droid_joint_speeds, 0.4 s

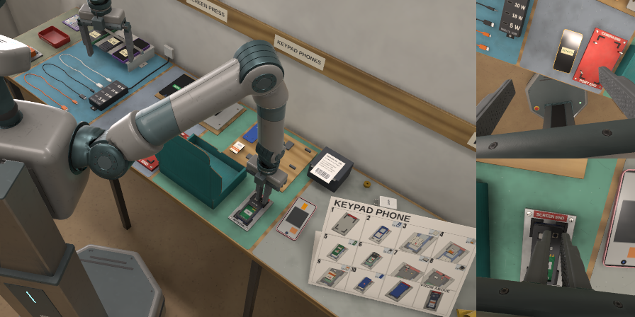R joints -25 132 -52 120 -29 8 -8, 257 -636 44, 0 0 -100, -48 -88 0, 15. L joints 111 8 -85 93 111 -96 87, 518 -67 348, 0 0 -100, 0 -100 0, 128. Torso joints 706. Base. Camera -593 -632 1279, 63 7 -77, 16 -99 5

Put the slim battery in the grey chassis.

[-0.02, 0.16, 0.12, 0.06, 0.07, 0.05, 0.08, 0.64, 0.00, 0.00, 0.00, 0.00, 0.00, 0.00, 0.00, 0.00, 0.000, 0.000, 0.000, 0.000]
